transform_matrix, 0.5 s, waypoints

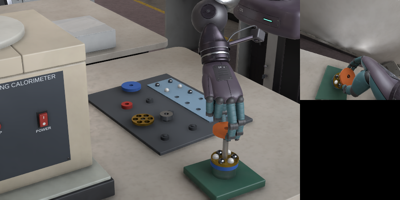R 493 374 134, 0 0 -100, 30 95 0, 51, tips 15 13 124, 24 78 125, 6 79 125, -10 43 55, -22 42 51. Base. Camera 1063 1104 631, -42 -80 -43, -88 47 -1
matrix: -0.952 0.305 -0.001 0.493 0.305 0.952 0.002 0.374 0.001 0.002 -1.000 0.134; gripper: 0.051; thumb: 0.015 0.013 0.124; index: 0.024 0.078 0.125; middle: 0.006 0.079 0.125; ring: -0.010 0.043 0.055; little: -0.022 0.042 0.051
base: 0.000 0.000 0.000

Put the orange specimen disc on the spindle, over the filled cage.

matrix: -0.953 0.304 0.002 0.493 0.304 0.953 -0.003 0.374 -0.003 -0.003 -1.000 0.130; gripper: 0.036; thumb: 0.016 0.028 0.122; index: 0.024 0.070 0.124; middle: 0.006 0.071 0.124
base: 0.000 0.001 0.000
